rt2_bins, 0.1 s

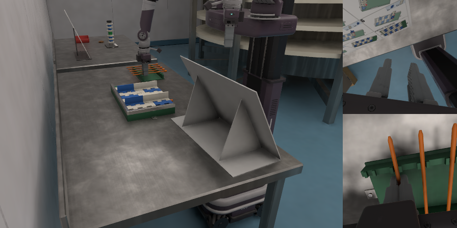R 424 -341 33, -1 1 -100, 0 -100 -1, 5. L 269 257 312, -1 -1 -100, -49 -87 1, 30. Base. Camera 857 1133 520, -34 -83 -44, -93 38 0

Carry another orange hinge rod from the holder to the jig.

0 128 128 134 128 128 128 255 128 128 128 128 128 128 174 128 128 128
